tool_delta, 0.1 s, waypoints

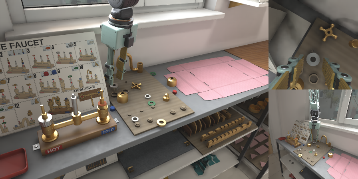R -62 448 757, -9 99 8, 63 0 78, 49. Camera 1303, 3 56 83, 100 -5 0

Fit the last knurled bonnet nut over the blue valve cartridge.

R499499514500500501500
